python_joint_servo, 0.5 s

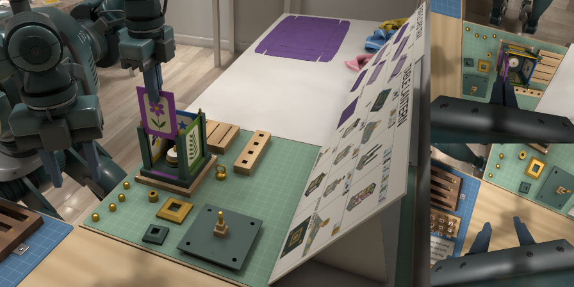R joints 137 60 -112 112 -62 100 -76, 375 -276 202, 0 0 -100, 82 58 0, 45. L joints 138 4 -109 87 139 -83 70, 377 -44 225, 1 0 -100, 1 100 0, 2. Torso joints 256. Base. Camera 761 -589 563, -35 74 -57, 91 41 -3
right.servo_j([2.394, 1.049, -1.958, 1.953, -1.085, 1.741, -1.321])
right.gripper.move(0.045)
left.servo_j([2.408, 0.077, -1.909, 1.511, 2.420, -1.445, 1.216])
left.gripper.move(0.002)
torso.move(0.256)
base.move(0.000, 0.000, 0.000)

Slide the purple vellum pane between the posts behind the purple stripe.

right.servo_j([2.394, 1.050, -1.959, 1.955, -1.086, 1.740, -1.320])
left.servo_j([2.342, 0.072, -1.973, 1.634, 2.349, -1.287, 1.272])
left.gripper.move(0.004)
